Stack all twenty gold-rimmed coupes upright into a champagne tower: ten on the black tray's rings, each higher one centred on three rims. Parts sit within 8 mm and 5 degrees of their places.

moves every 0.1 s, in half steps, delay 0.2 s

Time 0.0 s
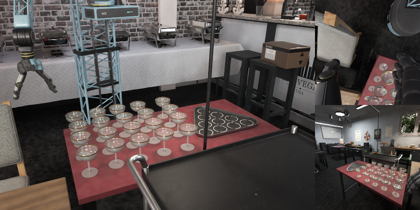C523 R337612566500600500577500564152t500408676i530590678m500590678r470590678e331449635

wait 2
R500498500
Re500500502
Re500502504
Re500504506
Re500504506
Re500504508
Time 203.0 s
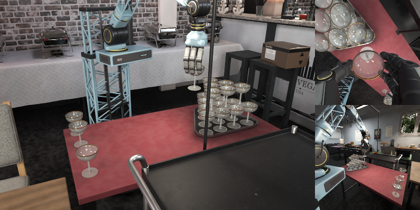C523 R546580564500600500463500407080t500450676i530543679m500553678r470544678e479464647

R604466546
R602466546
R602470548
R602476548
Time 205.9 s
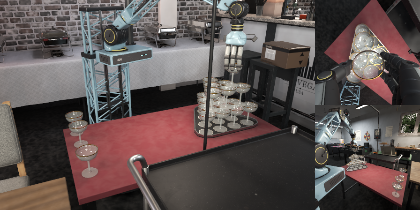C523 R597585589500600495462495408080t500450676i530543679m500553678r470544678e507480656

R500502498t500492500i500504500m500506500r500505500
Rt500493500i500503499m500504500r500504499
Ri500503499r500504499
Ri500503499
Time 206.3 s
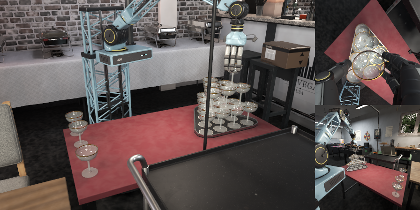C523 R597585589500600495462495408096t500441676i530549679m500561678r470551679e507480656

Ri500504499
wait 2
R498486502
R498472500
R492450498
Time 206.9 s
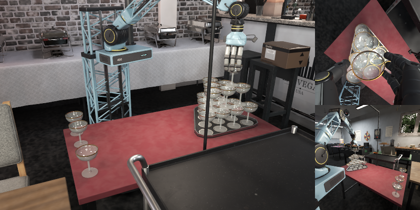C523 R597585589500600495462495408101t500438676i530554678m500562678r470555678e507481656

R478440493
R451450485
R421472478
R399498470502500500500
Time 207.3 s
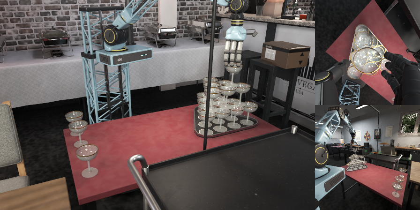C523 R596577588500600494462495408101t500438676i530554678m500562678r470555678e504477657

R392512466
R388522466
R390528468
R390530468
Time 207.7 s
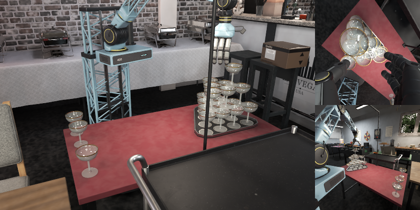C523 R577575583500600495462495407101t500437676i530554678m500562678r470555678e493468657

R390532468
R390532466502502502500
R390532466
R390532466
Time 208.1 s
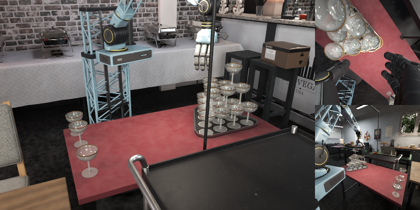C523 R555581576500600495462496407101t500437676i530554678m500562678r470555678e483461655

R390532468
R390530468502500500500e451488477
R390532466
R390532464
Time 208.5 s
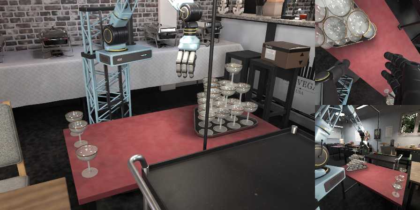C523 R533588569500600496462496408101t500437676i530554678m500562678r470555678e474458652

R390532468
R391532470
R390532468
R390532466
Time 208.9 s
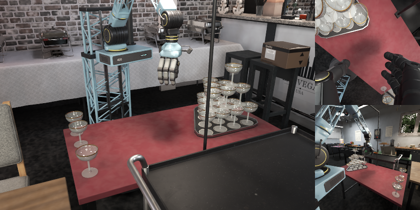C523 R510594562500600497462497408101t500437676i530554678m500562678r470555678e465457647

R390532466502502500500
R390532468
R390532468
R390532468
